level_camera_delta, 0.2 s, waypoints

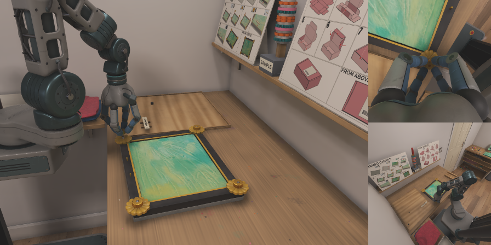R -205 441 861, 0 100 0, -99 0 14, 20, tips 0 -19 156, 19 0 157, 0 19 157, -19 0 157. Base. Camera 520, 0 44 90, 100 -1 0

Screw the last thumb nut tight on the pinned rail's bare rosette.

R500500500500489500486t500513493i477500487m502476487r521500488 B499500500
